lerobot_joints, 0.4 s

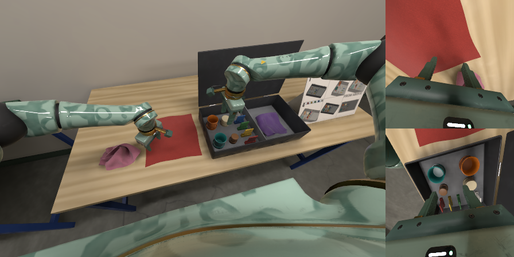R joints 101 50 -113 107 -117 86 -56, 446 -252 172, -1 -1 -100, 100 -2 -1, 61. L joints 88 19 -115 94 -126 79 -75, 447 91 74, 7 7 -100, -74 67 0, 60. Torso joints 382. Base. Head -14 55. Camera 122 -17 607, 56 -14 -82, -24 -97 0
{"right_j1.pos": 101.1, "right_j2.pos": 49.6, "right_j3.pos": -113.0, "right_j4.pos": 107.2, "right_j5.pos": -116.6, "right_j6.pos": 85.7, "right_j7.pos": -56.5, "right_grip.pos": 56, "left_j1.pos": 88.3, "left_j2.pos": 19.2, "left_j3.pos": -115.0, "left_j4.pos": 93.7, "left_j5.pos": -126.4, "left_j6.pos": 79.1, "left_j7.pos": -74.8, "left_grip.pos": 55, "t1.pos": 381.6, "forward.pos": 0.0, "left.pos": 0.0, "turn_left.pos": 0.0, "pan.pos": -13.9, "tilt.pos": 55.0}

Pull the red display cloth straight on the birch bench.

{"right_j1.pos": 97.1, "right_j2.pos": 37.4, "right_j3.pos": -110.2, "right_j4.pos": 100.4, "right_j5.pos": -116.4, "right_j6.pos": 85.0, "right_j7.pos": -50.4, "right_grip.pos": 56, "left_j1.pos": 86.8, "left_j2.pos": 21.0, "left_j3.pos": -111.6, "left_j4.pos": 88.2, "left_j5.pos": -123.4, "left_j6.pos": 80.5, "left_j7.pos": -67.9, "left_grip.pos": 55, "t1.pos": 381.6, "forward.pos": 0.2, "left.pos": 0.0, "turn_left.pos": 0.0, "pan.pos": -13.8, "tilt.pos": 55.0}
